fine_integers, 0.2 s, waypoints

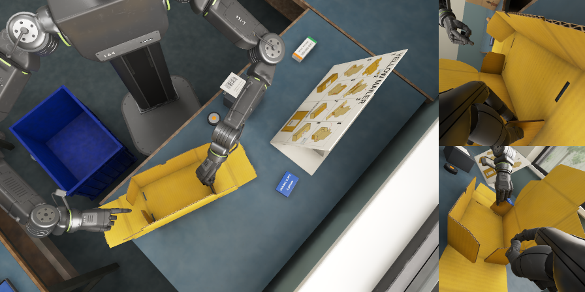R 543 -256 105, 7 19 -98, 36 91 21, 0, tips 27 66 79, 24 92 102, 4 34 53, -9 31 49, -19 31 45. L 562 63 48, 52 1 -85, -8 100 -4, 0, tips 12 -32 104, 15 -41 105, 5 -38 53, -9 -36 47, -18 -35 43. Base. Camera 704 27 1045, -24 11 -96, 41 91 1
54293,-25588,10486,5789,30342,3180,0,2748,6563,7904,2398,9205,10198,440,3358,5341,-850,3127,4921,-1868,3109,4540,56214,6280,4835,-1197,25920,-177,0,1199,-3163,10390,1454,-4076,10479,525,-3786,5300,-859,-3570,4691,-1823,-3501,4273,0,0,0

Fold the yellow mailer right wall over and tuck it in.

54381,-31952,8986,6275,30124,3470,0,2747,6557,7901,2466,9235,10206,443,3360,5332,-854,3135,4909,-1848,3108,4535,56253,6336,4561,-1208,25976,-130,0,1860,-5593,9232,2015,-1595,9017,525,-3788,5290,-869,-3591,4663,-1768,-3425,4346,22,3,0
